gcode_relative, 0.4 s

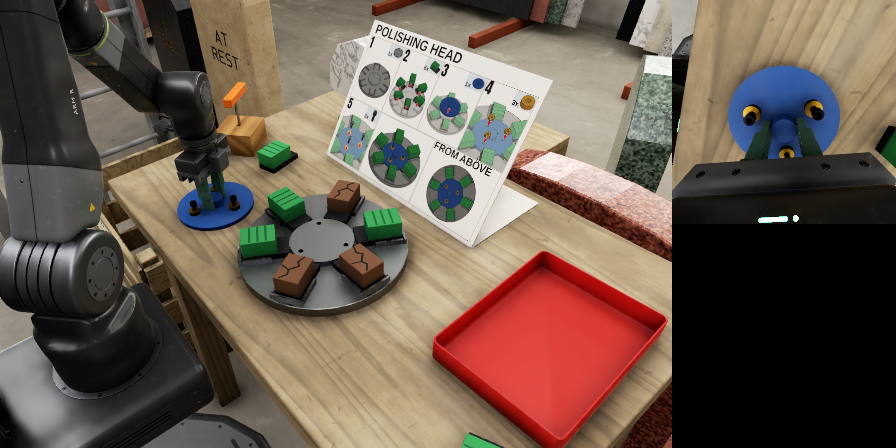R 358 193 22, 0 0 -100, 86 50 0, 33. Base. Camera 67 -642 631, 44 63 -64, 79 -61 -6

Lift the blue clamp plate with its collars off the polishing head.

G91 G1 X0.3 Y-0.4 Z-4.5 A0.0 B0.0 C0.0 S57.0
